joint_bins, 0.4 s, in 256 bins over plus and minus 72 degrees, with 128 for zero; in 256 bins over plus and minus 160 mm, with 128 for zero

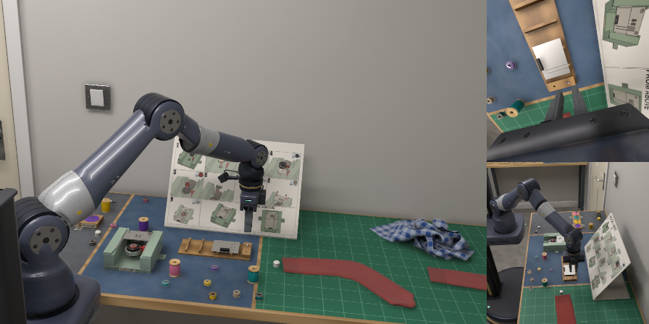R joints 45 61 51 -1 68 45, 488 -431 82, 0 -1 -100, 100 0 0, 19. Torso joints 547. Base. Camera -907 -490 814, 93 6 -36, 8 -99 6

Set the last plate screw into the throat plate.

128 133 129 129 122 127 44 128 128 128 128
